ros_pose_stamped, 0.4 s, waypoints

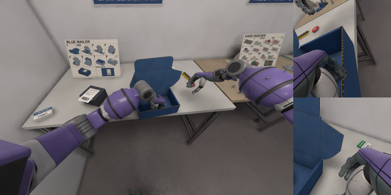R 614 -152 992, -17 34 -93, 90 44 0, 40, tips 15 19 124, 21 74 125, 4 75 126, -12 75 122. L 491 29 880, -8 7 -99, -72 68 10, 54, tips 15 -11 124, 21 -79 125, 4 -81 124, -13 -83 122. Base. Head 12 47. Camera 130 17 1381, 67 14 -73, 21 -98 0
right_pose: {position: {x: 0.6135, y: -0.1523, z: 0.9920}, orientation: {x: -0.521, y: -0.831, z: -0.102, w: 0.164}}
right_gripper: {position: 0.0401}
right_thumb: {thumb_x: 0.0147, thumb_y: 0.0193, thumb_z: 0.1241}
right_index: {index_x: 0.0209, index_y: 0.0740, index_z: 0.1254}
right_middle: {middle_x: 0.0038, middle_y: 0.0748, middle_z: 0.1257}
right_ring: {ring_x: -0.0122, ring_y: 0.0754, ring_z: 0.1218}
left_pose: {position: {x: 0.4914, y: 0.0292, z: 0.8800}, orientation: {x: 0.395, y: -0.917, z: -0.047, w: 0.023}}
left_gripper: {position: 0.0537}
left_thumb: {thumb_x: 0.0148, thumb_y: -0.0111, thumb_z: 0.1242}
left_index: {index_x: 0.0210, index_y: -0.0790, index_z: 0.1246}
left_middle: {middle_x: 0.0041, middle_y: -0.0806, middle_z: 0.1245}
left_ring: {ring_x: -0.0125, ring_y: -0.0833, ring_z: 0.1219}
base: {forward: 0.0000, left: 0.0000, turn_left: 0.000}
head: {pan: 0.211, tilt: 0.822}

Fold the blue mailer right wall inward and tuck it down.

right_pose: {position: {x: 0.6321, y: -0.1425, z: 0.9914}, orientation: {x: -0.540, y: -0.815, z: -0.124, w: 0.172}}
right_gripper: {position: 0.0404}
right_index: {index_x: 0.0210, index_y: 0.0746, index_z: 0.1255}
right_middle: {middle_x: 0.0038, middle_y: 0.0746, middle_z: 0.1256}
right_ring: {ring_x: -0.0122, ring_y: 0.0752, ring_z: 0.1218}
left_pose: {position: {x: 0.4886, y: 0.0312, z: 0.8676}, orientation: {x: 0.394, y: -0.916, z: -0.064, w: 0.029}}
left_gripper: {position: 0.0631}
left_thumb: {thumb_x: 0.0150, thumb_y: -0.0109, thumb_z: 0.1241}
left_index: {index_x: 0.0220, index_y: -0.0904, index_z: 0.1262}
left_middle: {middle_x: 0.0041, middle_y: -0.0874, middle_z: 0.1260}
left_ring: {ring_x: -0.0126, ring_y: -0.0831, ring_z: 0.1219}
base: {forward: 0.0000, left: -0.0001, turn_left: 0.000}
